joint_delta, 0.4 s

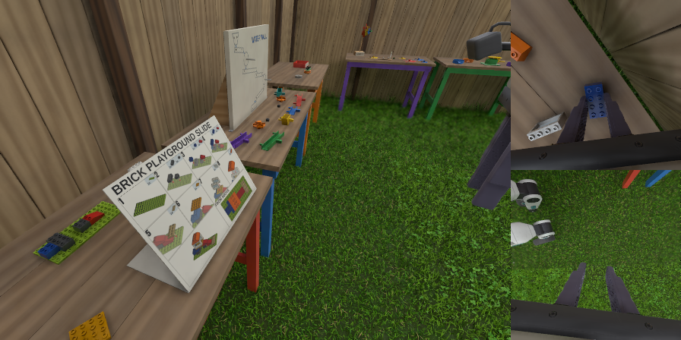R joints 127 48 -110 85 -66 101 -31, 480 -304 323, 0 0 -100, 91 -41 0, 38. L joints 97 46 120 55 64 65 44, 254 751 25, 0 0 -100, 67 75 0, 30. Torso joints 284. Base. Camera 158 10 552, 83 9 -56, 11 -99 0

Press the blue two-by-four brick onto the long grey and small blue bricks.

L610408445614464503404490 B500500500
